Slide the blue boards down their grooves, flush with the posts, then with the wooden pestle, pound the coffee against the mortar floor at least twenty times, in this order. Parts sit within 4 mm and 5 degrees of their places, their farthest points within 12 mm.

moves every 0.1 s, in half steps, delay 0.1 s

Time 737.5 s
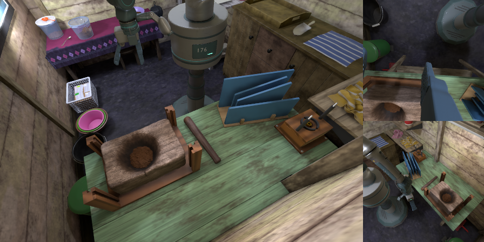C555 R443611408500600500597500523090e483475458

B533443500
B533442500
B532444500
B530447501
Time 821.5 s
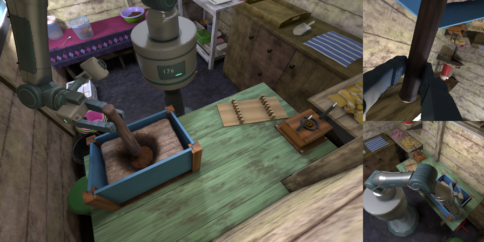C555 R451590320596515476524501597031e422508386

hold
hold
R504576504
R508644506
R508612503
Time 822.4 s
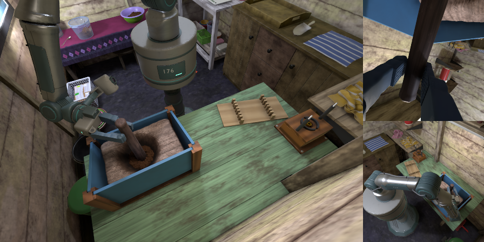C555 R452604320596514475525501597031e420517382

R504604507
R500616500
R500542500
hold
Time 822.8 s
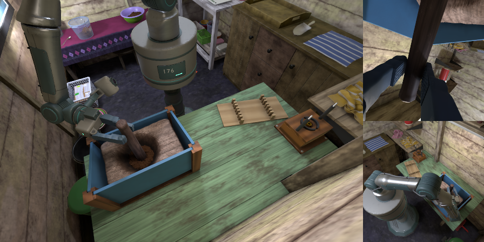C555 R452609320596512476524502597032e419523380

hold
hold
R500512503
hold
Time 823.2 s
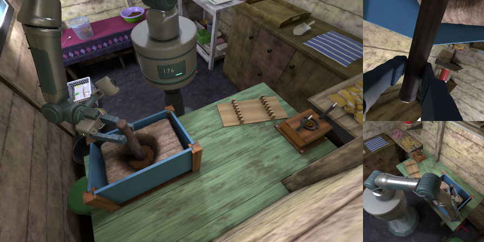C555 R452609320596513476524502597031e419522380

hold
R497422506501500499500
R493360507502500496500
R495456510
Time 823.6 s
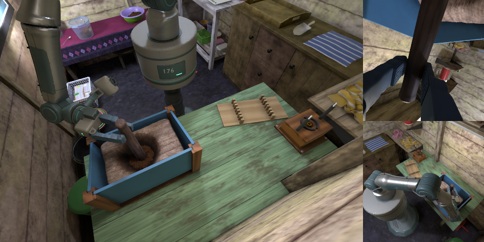C555 R451604320596512476524501597031e419519381

R501600513497500497500
R500614503
R500528500
R504420504
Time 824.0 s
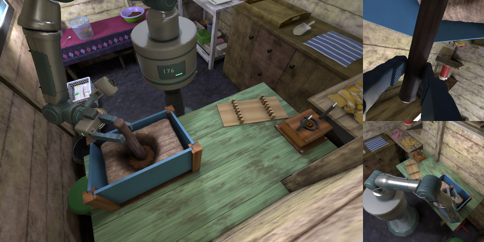C555 R450609320597507476524502597032e417525380

R506362503
R503462506
R503604506
R499616499
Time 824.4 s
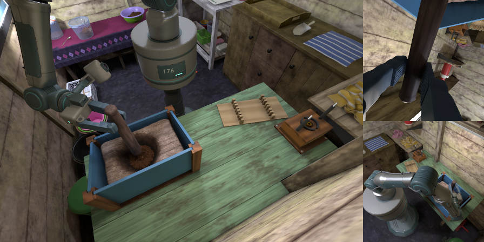C555 R451596321596513476524502597031e421512384

R500528500
R504420507
R504362504
R501462504
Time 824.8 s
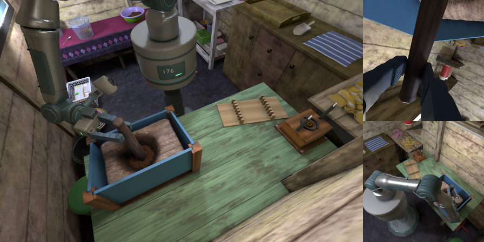C555 R451604321596509475525501597031e419519381

R501606504
R500616500
R500528500
R504420507
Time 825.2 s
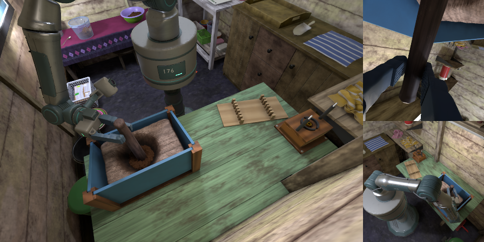C555 R450610320597508476524502597032e417525379

R504362504
R503462503
R501606504
R500616500
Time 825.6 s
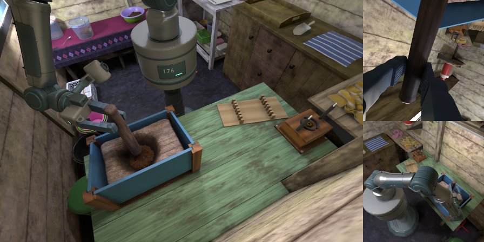C555 R451596321596513476524502597031e420513384

R501528501
R504418507
R504362504
R501464504
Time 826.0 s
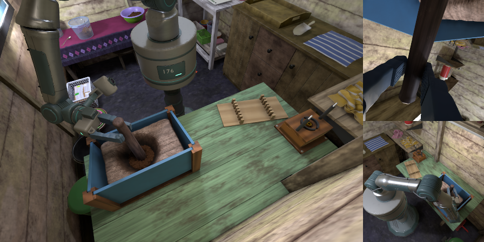C555 R451604321596510475525501597031e419519382

R501606504
R501616499
R500528500
R504418507
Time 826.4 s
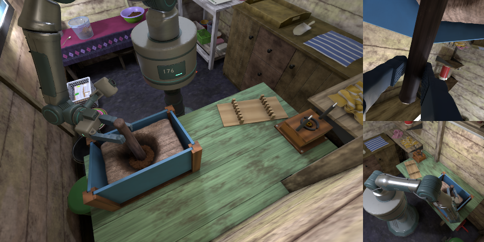C555 R450610320597508476524501597032e417526379

R504362504
R503462503
R501606504
R500616500
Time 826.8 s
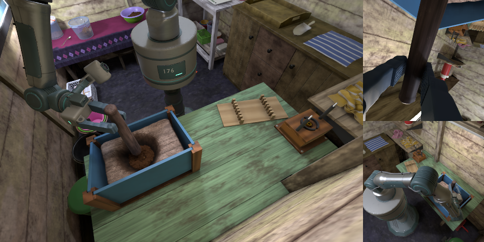C555 R451596321596513476524502597031e420513384

R501528501
R504418507
R504362504
R501462504
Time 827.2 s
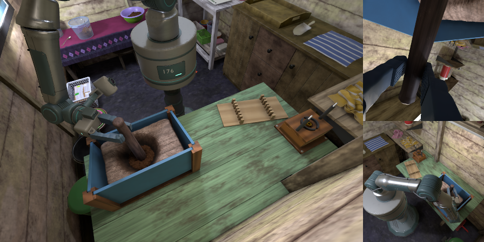C555 R451604321596510475525501597031e419520381

R501606504
R500616497
R500528500
R504418507
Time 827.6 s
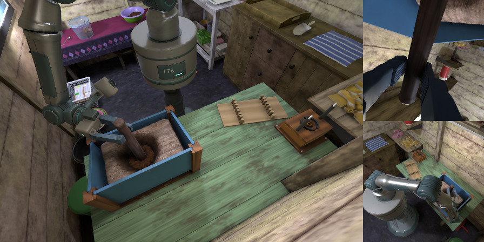C555 R450610320597508476524501597032e417526379

R504360504
R501462504
R501606504
R501618499
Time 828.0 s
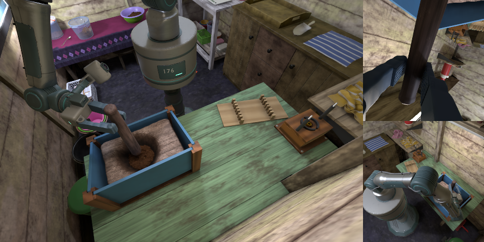C555 R451596321596513476524502597031e420513384

R501528501
R504418507
R504362504
R501462504
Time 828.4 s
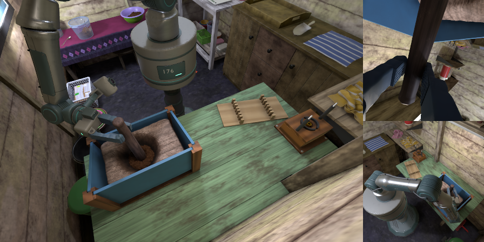C555 R451604321596510475525501597031e418520381

R501606504
R501618499
R500528500
R504418507
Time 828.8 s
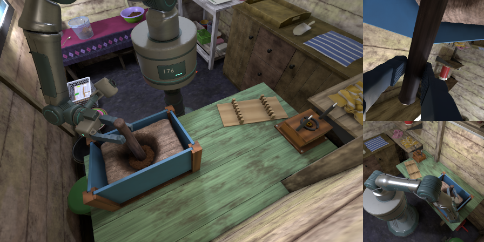C555 R450611320597508476524502597032e417526379

R504360504
R501462504
R501606504
R500618500
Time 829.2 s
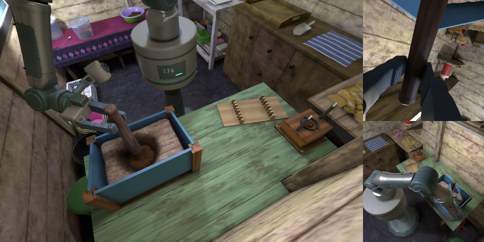C555 R451596321596513476524502597031e420513384

R501544501
hold
hold
hold
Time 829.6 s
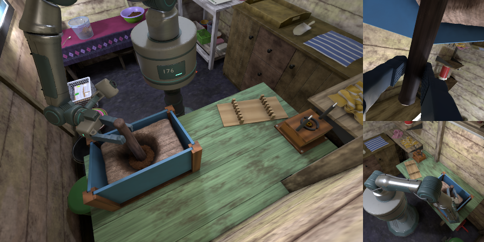C555 R451611321596509475525503597031e417526379

hold
hold
hold
hold
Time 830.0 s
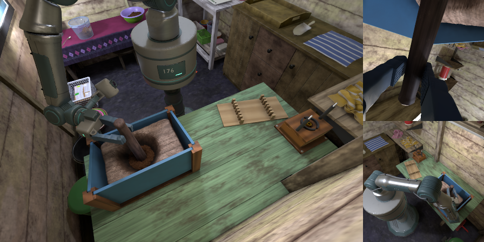C555 R451611321597509475524502597031e417526379

R501418501
R501360501
R503460506
R504606507
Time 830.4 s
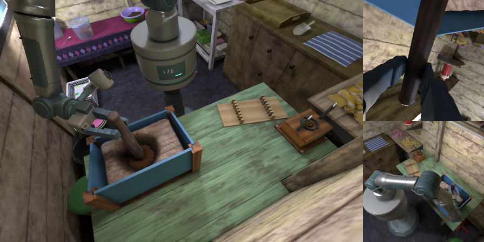C555 R450596320596511475525501597031e420513384

R500614500
R500528500
R504420507
R504362504
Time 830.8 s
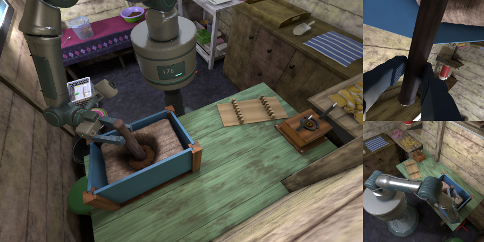C555 R450611320597509476524502597032e417526379

R503462506
R501606504
R499616499
R500528500
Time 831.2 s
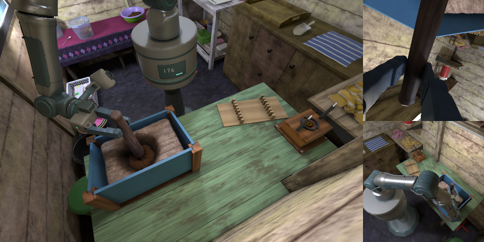C555 R451607321596511476524501597031e418522381

R505420506
R506362503
R503462506
R503606506
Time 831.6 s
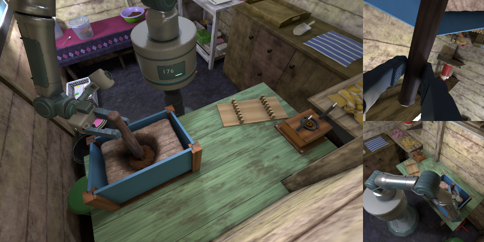C555 R451597320596511475525501597031e420513384

R499616499
R500528500
R504420507
R504362504
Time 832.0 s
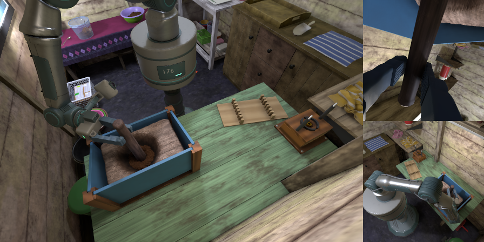C555 R450611320597509476524501597032e417526379

R501462504
R501606504
R501616499
R500528500
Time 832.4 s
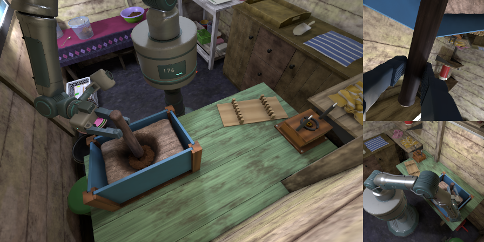C555 R451607321596511476524501597031e418522380

R504420507
R504362504
R503462506
R501606504
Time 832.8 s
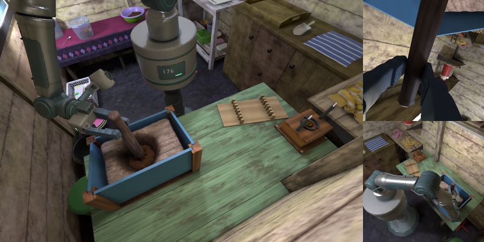C555 R451597321596511475525501597032e420513384

R499616499
R500528500
R504420507
R504362504
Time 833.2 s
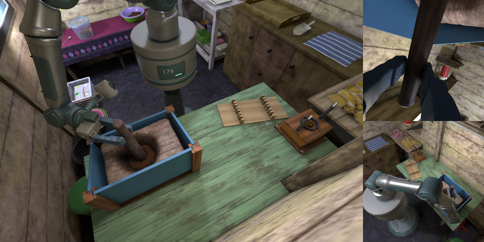C555 R450611320597509476524501597032e417526379

R503462503
R501606504
R500618500
R501528501
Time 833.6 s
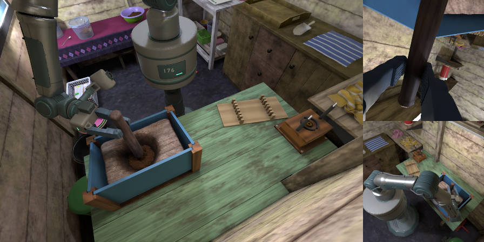C555 R451607321596511476524501597032e418522380

R504418507
R504362504
R501464504
R501606504
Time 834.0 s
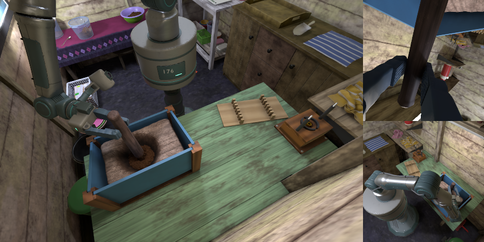C555 R451597321596511475525501597032e420514384

R500616497
R501528501
R504418507
R504360504
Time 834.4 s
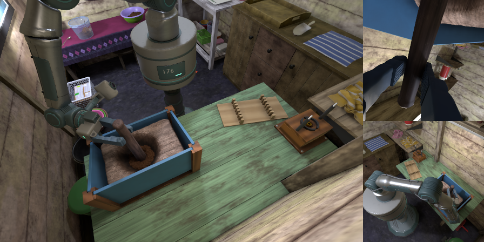C555 R450612320597509476524501597032e417526379

R501462504
R501608504
R501618499
R501528501
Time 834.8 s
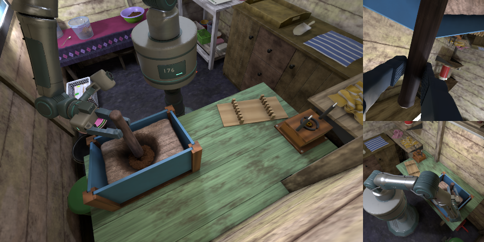C555 R451612321597510476524501597032e417528379

R504418507
R504360504
R501464504
R501608504
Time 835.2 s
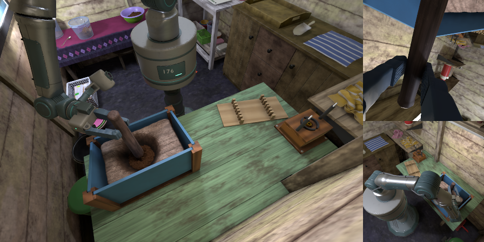C555 R451597321596511475525501597032e420514384

R500616497
R500528500
R504418507
R504360504
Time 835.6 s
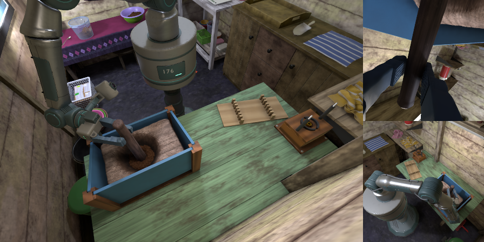C555 R450612320597509476524501597032e417527379

R503462506
R503608506
R500618497
R500542500
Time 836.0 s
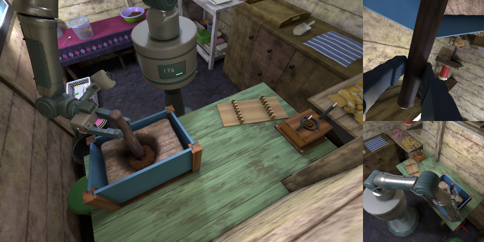C555 R451608321596511476524501597032e418523380

R505508509
hold
hold
hold
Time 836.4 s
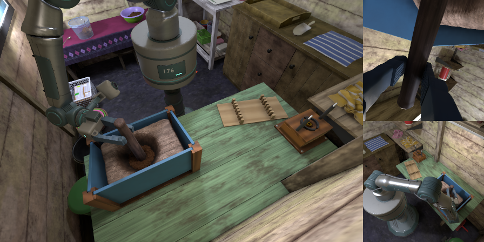C555 R451613321596509475525503597032e417527379

hold
hold
R501494504
R501476504
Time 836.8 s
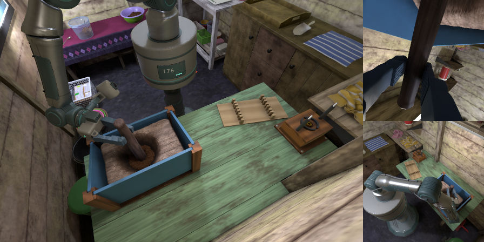C555 R451613321597509475524502597032e417527379

R503444503
R503414503
R503398506
R501400504499500501500
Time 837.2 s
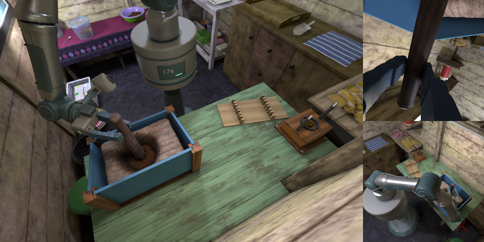C555 R451603320596511475525501597032e419518382

R507426502504502507500
R514460501509506513500
R521486499515510519500
R525498501517512525500
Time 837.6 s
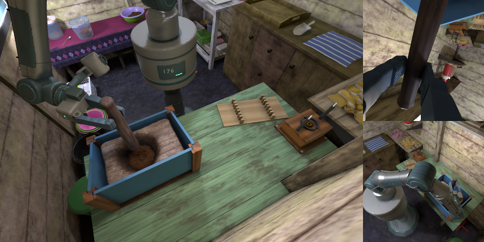C555 R452587321595518474527499596032e424503388

R527502503520512528500
R524504502521514529500
R525504501521514529500
R528506504520512528500
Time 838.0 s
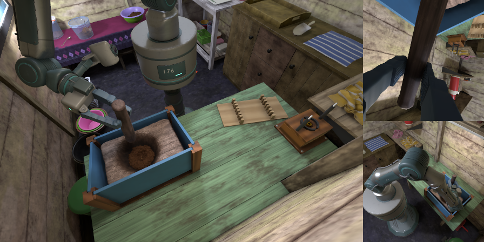C555 R457588320586540469538490592032e433491394

R532508506520512528500
R538510506521512529500
R542512507521512529500
R549516509519512529500
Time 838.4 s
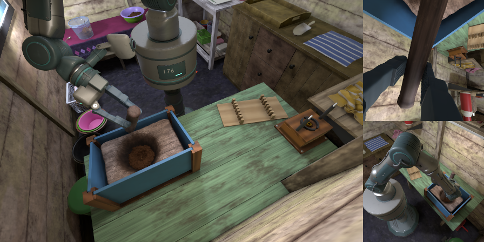C555 R464591321572562470549485586032e445482400

R553518511519514529500
R558520512521514529500
R565524514523512528500
R569528516520512528500
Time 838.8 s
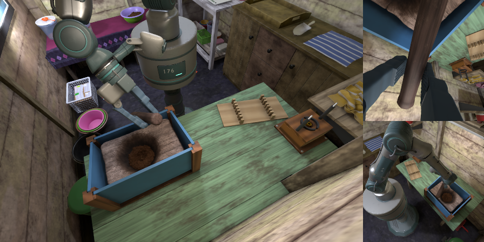C555 R476596322553581474562484577032e457476404

R574530516520512528500
R580532519520512528500
R583536519520514528500
R583540519522514526500
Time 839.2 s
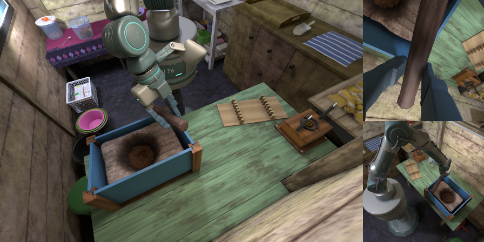C555 R492604326533593484572486569032e471476402

R581550520522512526500
R577560519520512528500
R571570519517512525500
R564580517516512520500
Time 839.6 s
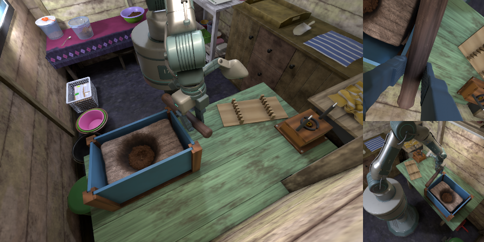C555 R510615329511599498580492559032e487483395

R552588515515510516500
R541594512512506513500
R528598510507504510500
R519602509504504507500
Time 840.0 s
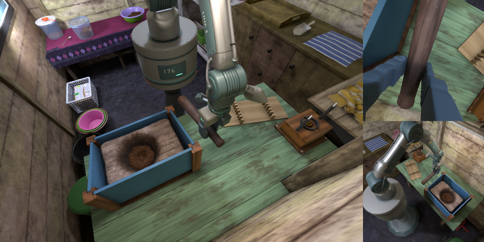C555 R522635332497600508585498553032e501498384

R511602506504502504500
R504602504
R500598503
R497590503
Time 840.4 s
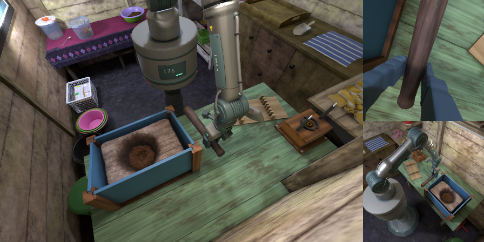C555 R525659333494599511586500551032e508516375

R497566503
R497542503
R499522501
R497514503
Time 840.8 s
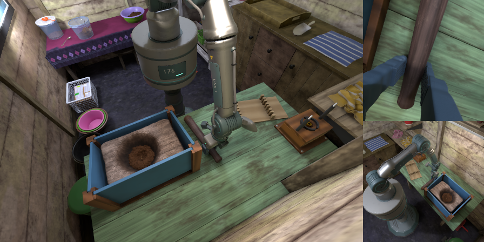C555 R525675333494599511586500551032e510529370

R499504501
hold
hold
R499498501500502500528
